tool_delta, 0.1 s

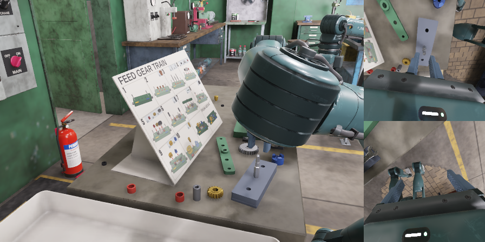R 478 286 941, 0 100 0, 61 0 79, 110. L 170 304 571, 0 100 0, 81 0 -59, 25. Base. Camera 1274, -1 39 92, 100 2 0

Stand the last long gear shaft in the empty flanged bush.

R500500500 L500500503500500500500 B500500500
